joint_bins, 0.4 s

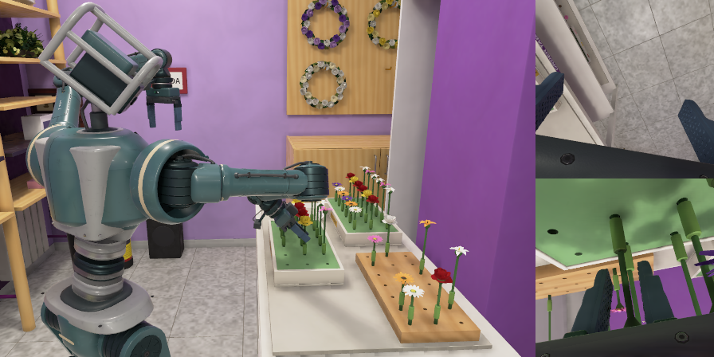R joints 84 40 -107 104 42 -96 124, 517 -287 128, 41 -58 -71, 81 59 -1, 26. L joints 140 39 -104 100 131 -102 60, 373 164 465, 0 0 -100, 0 100 0, 110. Torso joints 492. Base. Camera -521 -838 639, 80 54 -26, 55 -83 0

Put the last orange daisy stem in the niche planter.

134 124 137 145 138 106 133 59 128 128 128 128 128 128 128 255 128 128 128 128
